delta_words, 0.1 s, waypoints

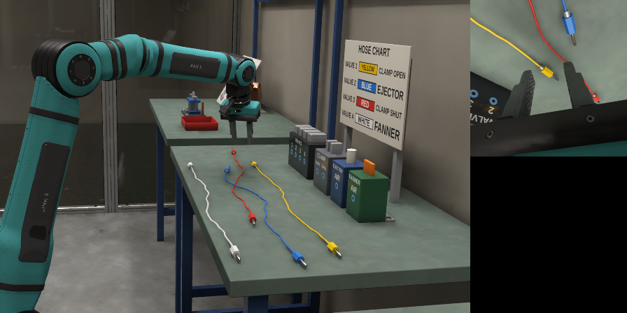R 31 355 1760, 9 95 30, -96 0 29, 38. Camera 463, 1 23 97, 100 -3 0

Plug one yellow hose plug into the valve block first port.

R right 32 down 31 away 31 tipaway 4 ccw 17 tipright 1
